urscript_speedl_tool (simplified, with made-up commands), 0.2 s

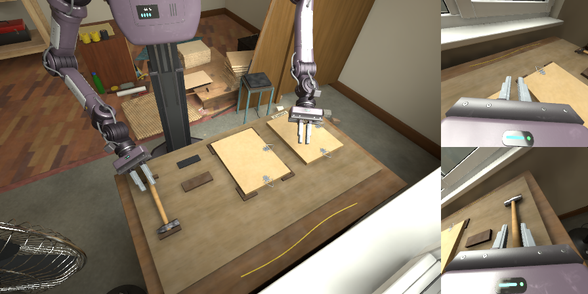R -229 649 392, 55 46 -69, -83 38 -41, 28. L 312 589 545, -12 46 -88, -99 0 14, 14. Base. Camera 716, 2 76 65, 100 -2 0

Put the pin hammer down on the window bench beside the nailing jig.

right: speedl(in_tool([0.038, -0.004, -0.015, 0.13, 0.15, -0.08]), a=5)
right: rq_move(191)
left: speedl(in_tool([0.000, 0.000, 0.000, 0.00, 0.00, 0.00]), a=5)
left: rq_move(223)
set_base([0.000, 0.000, 0.00])
